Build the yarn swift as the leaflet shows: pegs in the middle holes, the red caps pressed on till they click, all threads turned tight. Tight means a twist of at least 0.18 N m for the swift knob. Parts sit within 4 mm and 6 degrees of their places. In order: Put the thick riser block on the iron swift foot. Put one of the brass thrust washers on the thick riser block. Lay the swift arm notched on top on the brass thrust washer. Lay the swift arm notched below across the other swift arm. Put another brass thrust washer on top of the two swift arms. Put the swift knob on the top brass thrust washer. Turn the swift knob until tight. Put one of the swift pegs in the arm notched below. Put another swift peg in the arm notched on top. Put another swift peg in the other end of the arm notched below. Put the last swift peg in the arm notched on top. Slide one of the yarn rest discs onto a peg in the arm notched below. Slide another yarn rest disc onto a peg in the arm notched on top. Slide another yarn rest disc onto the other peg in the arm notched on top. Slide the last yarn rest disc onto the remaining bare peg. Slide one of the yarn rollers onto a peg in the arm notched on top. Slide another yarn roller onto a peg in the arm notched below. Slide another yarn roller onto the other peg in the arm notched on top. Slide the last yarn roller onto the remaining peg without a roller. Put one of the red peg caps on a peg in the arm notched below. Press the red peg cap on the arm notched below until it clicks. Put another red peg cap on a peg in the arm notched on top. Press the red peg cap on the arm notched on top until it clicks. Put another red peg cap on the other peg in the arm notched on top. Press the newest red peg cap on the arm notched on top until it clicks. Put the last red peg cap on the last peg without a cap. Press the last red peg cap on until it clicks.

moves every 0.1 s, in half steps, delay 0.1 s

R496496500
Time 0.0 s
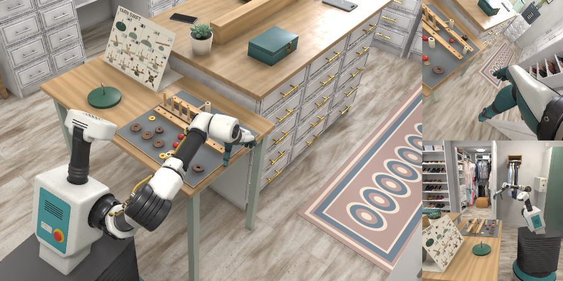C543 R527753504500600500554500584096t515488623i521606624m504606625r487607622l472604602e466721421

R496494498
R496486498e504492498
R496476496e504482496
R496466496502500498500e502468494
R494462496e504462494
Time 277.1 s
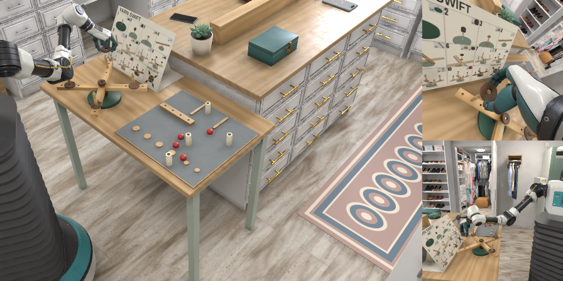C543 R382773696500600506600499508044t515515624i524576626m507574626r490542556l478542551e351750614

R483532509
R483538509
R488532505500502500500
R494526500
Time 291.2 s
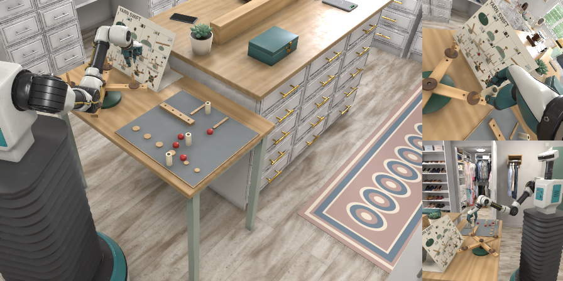C543 R417770662500600500519500598017t515530624i524562625m506562625r490543556l478542551e388751569

R498526498
R498522496
R498528498
R498538498
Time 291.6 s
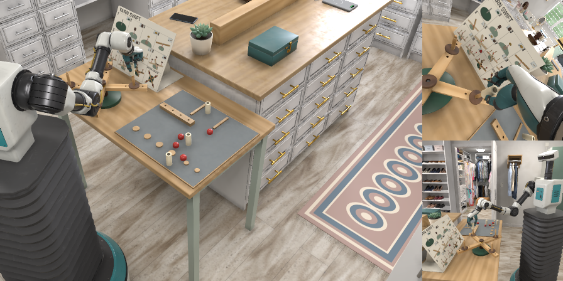C543 R417777662500600500519500598017t515530624i524562625m506562625r490543556l478542551e388753567

R498550498
R498556498
R498548498
R498532498
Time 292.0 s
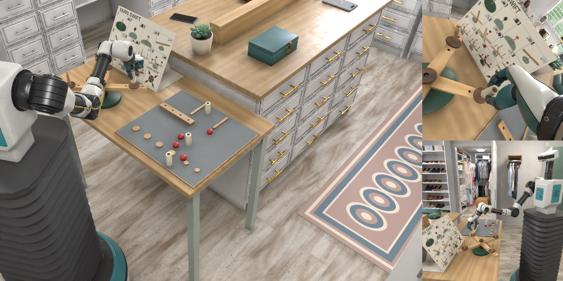C543 R417788662500600500519500598017t515530624i524562625m506562625r490543556l478542551e388755565

R496514498
R496502498
hold
hold
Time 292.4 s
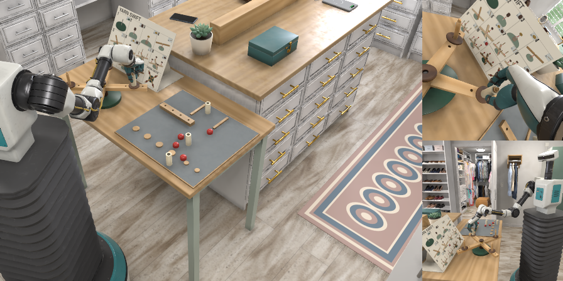C543 R417791662500600500519499598017t515530624i524562625m506562625r490543556l478542551e388756564

hold
hold
R500498498
hold
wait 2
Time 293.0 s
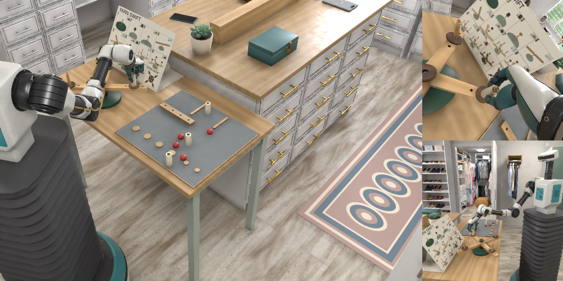C543 R417791662500600500519499598017t515530624i524562625m506562625r490543556l478542551e388756564

Rt500506498i500497499m500497499
R498496498t500499500i500499500m500499500
R498494498t500498500i500502500m500502500
Rt500496500i500505500m500505500
Rt500492500i500509500m500510500r500499502l500499501
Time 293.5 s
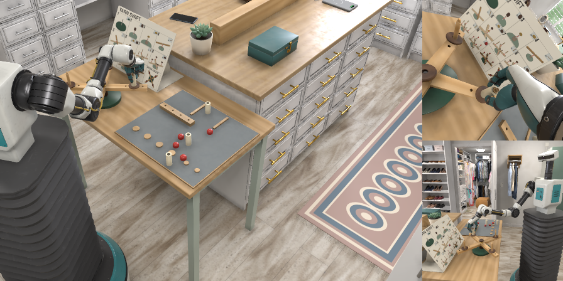C543 R417791662500600500519500598020t515528624i524564625m506563625r490543556l478542551e388756564

Rt500493500i500508500m500509500r500496504l501497503
Rt500496500m500505500r500499505l501498506
Rr500499503l500499503
Rr500501505l500500502
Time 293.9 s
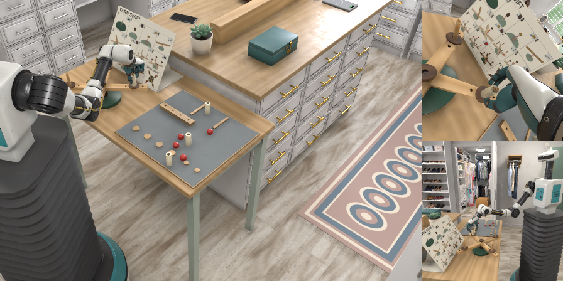C543 R417791662500600500519500598036t515521624i524572625m506572625r490541560l479540555e388756564

R498482498t500496500i500503500m500504500l500500502
R498456498
R501428492500502500500t500497500i500503500m500503500r500500502
R509410481500506500500l500500502
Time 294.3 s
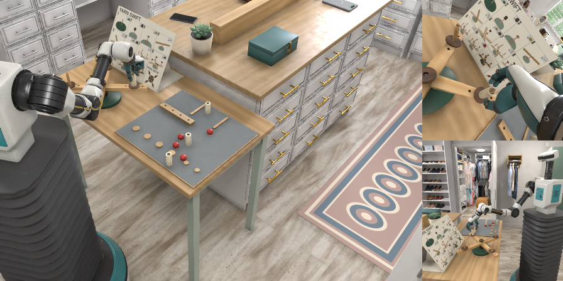C543 R417785662500600501519499598042t515518624i524575625m506576625r490541564l478540557e388756565

R525424456500516500500r500499501
R543462427500528500500r500499501
R553498406498534500500l501500501
R559508399498536500500
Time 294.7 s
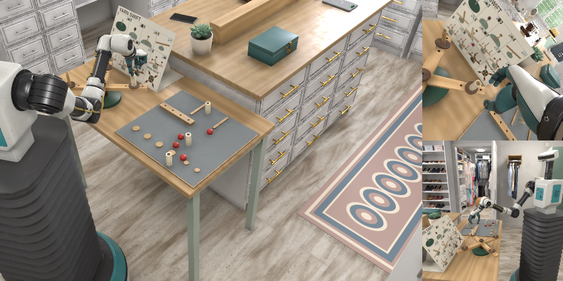C543 R424774651500600501532499595043t515518624i524576625m506576625r490540566l478540559e390758562

R559508401498536500500
R557508403498536500500
R550508414498532500500
R535504433500524500500
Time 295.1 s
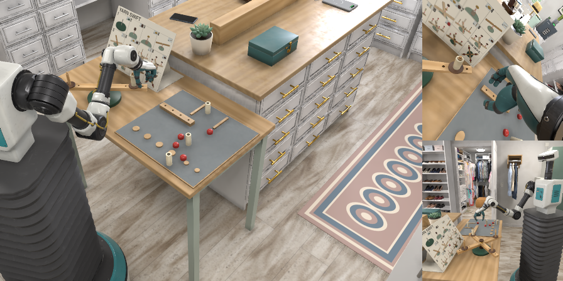C543 R436776632500600500555500583043t515518624i524576625m506576625r490540566l479540559e395767549

R521502458500514500500
hold
R500498496
hold
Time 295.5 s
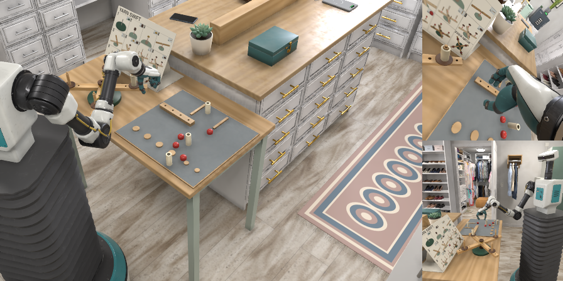C543 R440777624500600501562500578043t515518624i524576625m506576625r490540566l479540559e400770542

hold
hold
B496498502
B489494507
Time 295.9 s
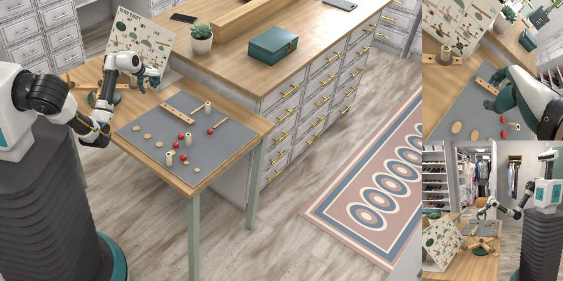C543 R440777625500600500562500578043t515518624i524576625m506576625r490540566l479540559e400770542

B481490512
B473487516
B466483520
B461480524
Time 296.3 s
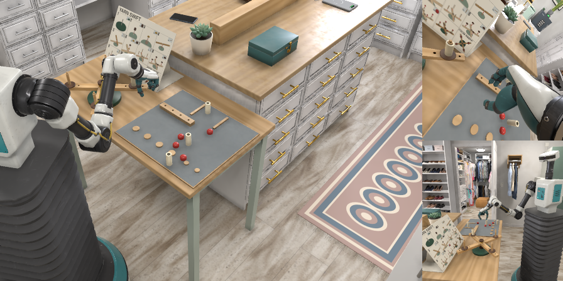C543 R439777619500600500559500581043t515518624i524576625m506576625r490540566l479540559e401770536

B458478526
B454476528
R498498502 B452474530
B452474530
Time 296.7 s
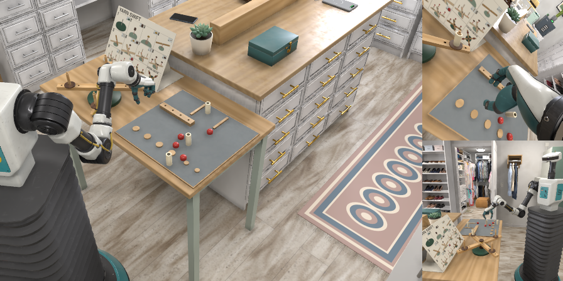C543 R436777606500600500552500585043t515518624i524576625m506576625r490540566l479540559e405770521

B452475529
B455477528
B459479525
B463480523
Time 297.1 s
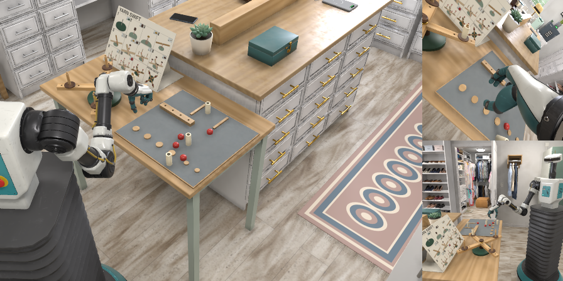C543 R434777592500600500545500589043t515518624i524576625m506576625r490540566l479540559e410770505

B469484519
B476488515
B483492510
B491495505
